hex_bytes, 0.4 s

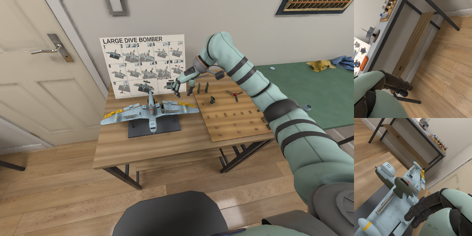R 38 351 389, -1 100 -3, -99 -1 -12, 28, tips 13 19 105, 20 60 106, 5 59 105. L -560 436 -103, 5 98 -21, 100 -5 3, 81, tips 13 10 103, 18 -89 104, 3 -90 105. Base. Camera 1339, 2 80 60, 100 -3 0

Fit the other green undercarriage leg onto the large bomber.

65140391880C7ED7B6A6C800800800800800800800800800800800800800800800000800800800800800800800800800800800800
